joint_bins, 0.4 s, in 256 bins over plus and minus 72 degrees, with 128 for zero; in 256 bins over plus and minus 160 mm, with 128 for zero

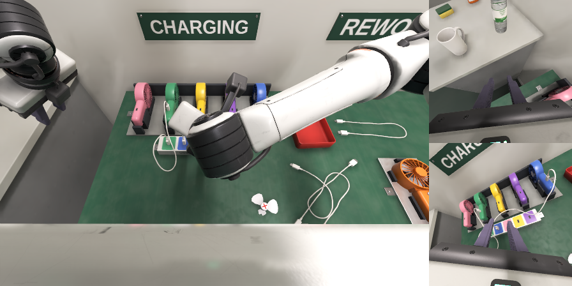R joints 90 11 -100 127 -137 92 -32, 416 35 162, 65 16 -74, -33 -82 -47, 38. L joints 98 61 -98 121 -115 109 126, 435 393 195, 20 54 -82, 94 -34 0, 38. Torso joints 376. Base. Head 0 58. Camera 139 0 530, 53 0 -85, 0 -100 0

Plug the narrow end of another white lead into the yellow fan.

119 178 140 147 128 103 141 75 128 128 128 128 128 128 128 75 128 128 128 128 128 128
